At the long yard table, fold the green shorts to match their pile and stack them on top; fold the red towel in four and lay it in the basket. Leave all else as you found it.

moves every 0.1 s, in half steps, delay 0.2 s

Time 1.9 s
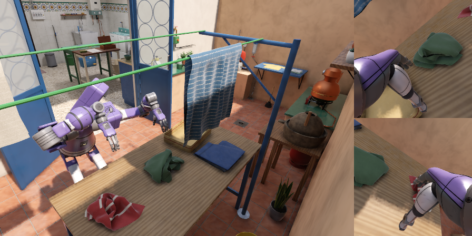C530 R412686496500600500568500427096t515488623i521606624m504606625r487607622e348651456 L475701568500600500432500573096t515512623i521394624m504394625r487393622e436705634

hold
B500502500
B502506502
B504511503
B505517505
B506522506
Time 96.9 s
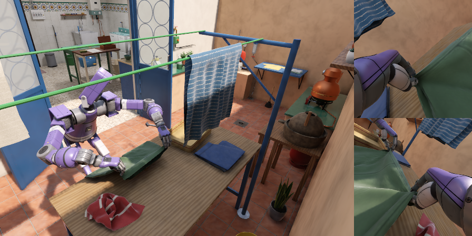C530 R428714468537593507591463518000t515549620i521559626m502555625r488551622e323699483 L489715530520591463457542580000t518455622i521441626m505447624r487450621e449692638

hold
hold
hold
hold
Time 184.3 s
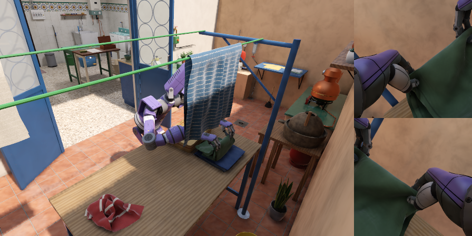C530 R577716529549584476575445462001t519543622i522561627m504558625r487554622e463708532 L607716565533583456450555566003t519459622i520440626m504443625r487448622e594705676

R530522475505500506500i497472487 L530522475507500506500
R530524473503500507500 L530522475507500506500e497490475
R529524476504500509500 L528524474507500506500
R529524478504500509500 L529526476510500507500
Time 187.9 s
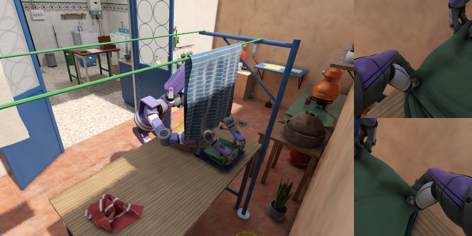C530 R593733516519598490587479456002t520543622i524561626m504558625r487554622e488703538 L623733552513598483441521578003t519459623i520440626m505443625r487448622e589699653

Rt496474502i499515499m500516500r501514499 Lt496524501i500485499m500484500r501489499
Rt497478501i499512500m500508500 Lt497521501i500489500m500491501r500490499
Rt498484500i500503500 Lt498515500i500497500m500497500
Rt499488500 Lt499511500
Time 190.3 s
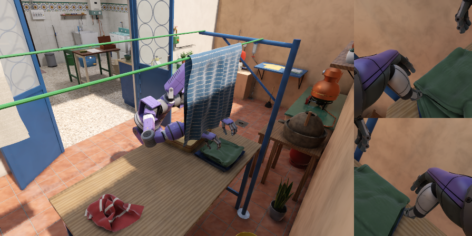C530 R570711528539590480580456459050t515514625i521580625m504579625r488580622e462700530 L605711570527590465445544571050t515486624i521421625m504420625r487420621e595696675

R446482527502500504500e460480498 L459482541503500503500
R445484525502500504500e456476500 L459484541503500503500
R447484524502500505500e463482501 L461484540503500503500
R449484523502500505500e469486503 L463484539504500505500
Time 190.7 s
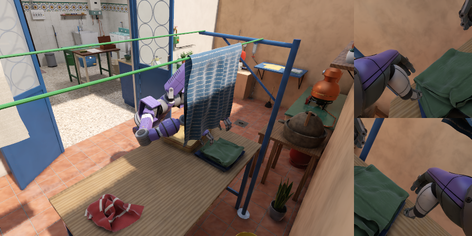C530 R557706534537591481581458459050t515514625i521580625m504579625r488580622e451696530 L595707580526591467445542572050t515486624i521421625m504420625r487420621e595694682

R456486520504500505500e469484503 L467486535506500504500
R467490515504500505500e479488503 L477490526505500502500
R478494510 L485494516503500503500
R491498504 L493498508
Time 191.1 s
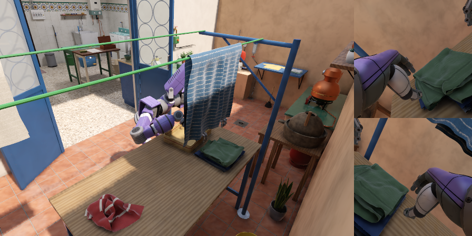C530 R548704538534592483582461458050t515514625i521580625m504579625r488580622e445694530 L589704587524592469444539573050t515486624i521421625m504420625r487420621e595692685

R498498501501500502500
hold
hold
hold
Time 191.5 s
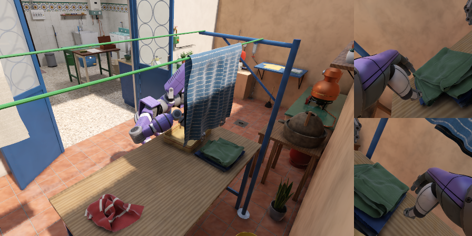C530 R546703539533593484583463458050t515514625i521580625m504579625r488580622e443693530 L587703589523593470444538574050t515486624i521421625m504420625r487420621e595691686

hold
B500498500
B499496500
B499493499
B499491499
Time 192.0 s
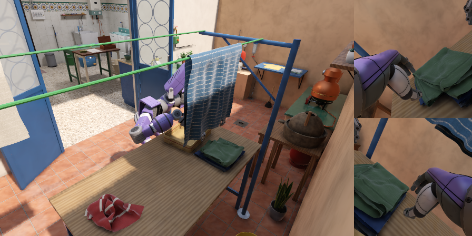C530 R546703539533593483583463458050t515514625i521580625m504579625r488580622e443693530 L587703588523593470444538574050t515486624i521421625m504420625r487420621e595691686

B498489499
B498488499
R498500501 B498486499
B497484499
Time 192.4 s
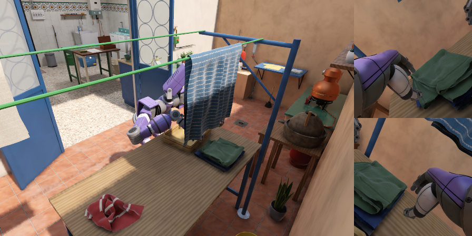C530 R542703536533593483583463458050t515514625i521580625m504579625r488580622e440693528 L584703585523593470444537574050t515486624i521421625m504420625r487420621e592691683

B497481498
B497479498
B496478498
B496477498
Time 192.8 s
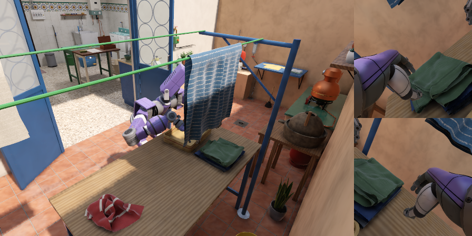C530 R535703530533593483583463457050t515514625i521580625m504579625r488580622e432693522 L576703579523593470445538574050t515486624i521421625m504420625r487420621e585691676

B496475498
B496473498
B495471498
B495470497
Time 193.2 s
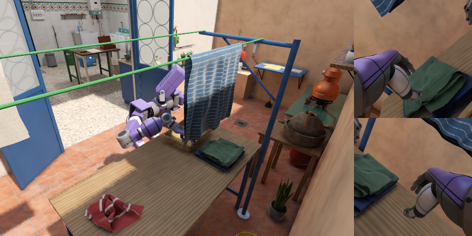C530 R526703522533593483582463457050t515514625i521580625m504579625r488580622e423693515 L568703571522593470445538575050t515486624i521421625m504420625r487420621e577691668

B495468497
B495467497
B494467497
B494466497
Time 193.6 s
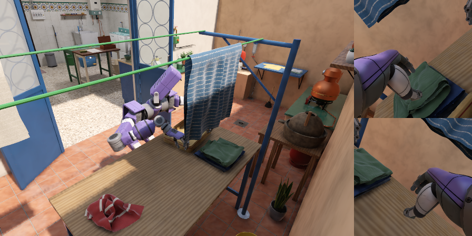C530 R514703512532593483582463456050t515514625i521580625m504579625r488580622e412693506 L557703561522593470446538575050t515486624i521421625m504420625r487420621e567691658

B494464497
B494463497
B494462497
B493461497
